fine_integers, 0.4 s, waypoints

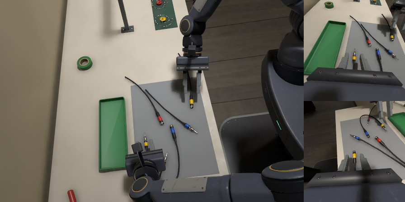R 450 -104 51, 11 76 -64, 99 -14 0, 34. L 641 78 53, 3 -77 -64, -100 -5 0, 34. Camera 576 309 795, 3 -46 -89, -99 10 -9
45040,-10407,5145,-18406,-15920,-8610,3387,64055,7824,5311,17461,-16656,8120,3386

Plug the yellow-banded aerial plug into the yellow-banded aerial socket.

45049,-10348,4799,-18344,-15968,-8567,3387,64115,7615,4807,17343,-16770,8114,3386
